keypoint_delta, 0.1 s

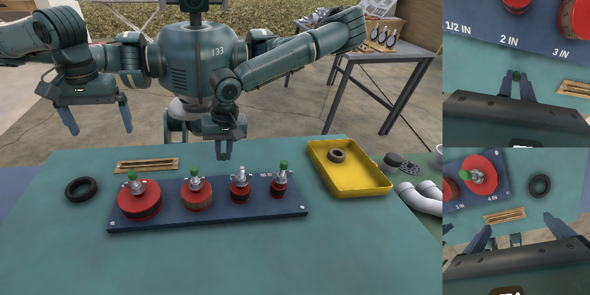R -273 302 422, 0 100 0, -100 0 -10, 110. L 9 425 467, -1 100 0, -100 -1 -10, 16. Base. Camera 473, 0 65 76, 100 -1 0

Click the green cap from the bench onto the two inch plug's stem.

R500500500500500500500500500 L503453492516500502483500499 B500500500
